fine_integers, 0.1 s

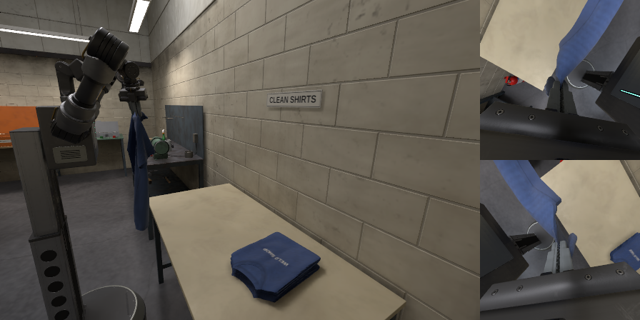R 338 -149 676, 15 27 -95, 93 -37 4, 3. L 345 154 676, 14 -27 -95, -95 -30 -5, 4. Base. Camera 208 -1366 722, 50 83 -24, 86 -51 2
33826,-14920,67589,-24579,-16751,-4200,283,34483,15368,67611,23889,-17714,4125,358,0,0,0

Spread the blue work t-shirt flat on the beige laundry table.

33787,-14939,66908,-24577,-16760,-4200,529,34452,15335,66929,23888,-17714,4127,591,0,0,-2
